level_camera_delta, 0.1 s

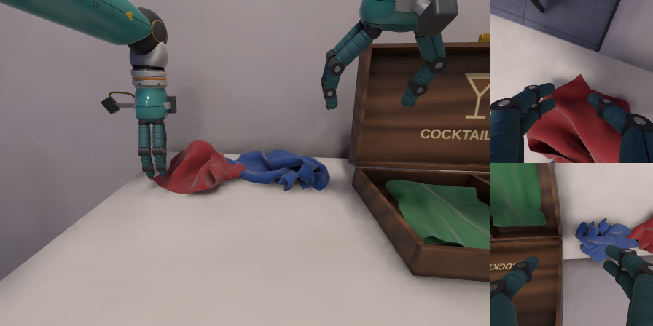R 176 35 342, 4 90 42, -99 -1 10, 88, tips 0 -53 146, 12 52 147, -12 52 147. L -172 178 439, -2 100 -4, -17 4 99, 44, tips 0 31 145, 12 -30 147, -12 -30 147. Base. Head 6 22. Camera 215, 0 37 93, 100 0 0

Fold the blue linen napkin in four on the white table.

R500500500500500500501t500500500i500500500m500501500 L501501500500499500499t500500500i500500500m500500500 B500500500
